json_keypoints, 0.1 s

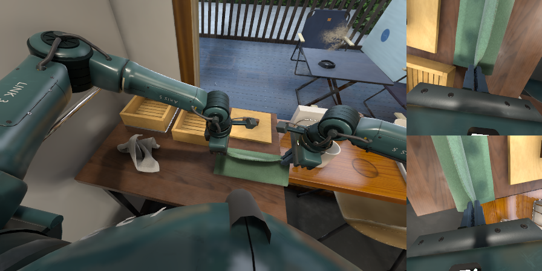R 444 -187 82, 14 16 -98, 99 0 15, 4. L 442 14 83, 14 -16 -98, -99 2 -14, 4. Base. Head 11 49. Camera 106 16 535, 65 13 -75, 20 -98 0
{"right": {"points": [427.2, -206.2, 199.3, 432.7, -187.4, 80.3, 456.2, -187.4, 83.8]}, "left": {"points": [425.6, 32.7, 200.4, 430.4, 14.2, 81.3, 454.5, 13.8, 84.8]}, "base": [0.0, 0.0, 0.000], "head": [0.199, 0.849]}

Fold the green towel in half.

{"right": {"points": [453.7, -206.9, 166.9, 460.5, -187.8, 47.9, 485.3, -187.8, 52.0]}, "left": {"points": [453.1, 32.7, 169.0, 462.0, 13.9, 50.4, 481.8, 13.8, 53.6]}, "base": [-0.2, -0.1, 0.000], "head": [0.201, 0.848]}
